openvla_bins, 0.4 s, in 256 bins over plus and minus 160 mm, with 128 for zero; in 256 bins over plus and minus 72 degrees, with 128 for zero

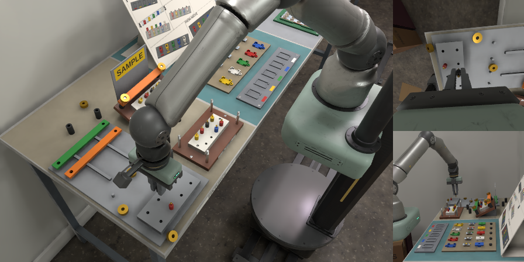R -91 134 769, -3 64 77, -83 -44 34, 11. Base. Camera 755, 2 -64 -77

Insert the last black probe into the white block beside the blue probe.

180 66 171 128 128 128 17 128 128 128
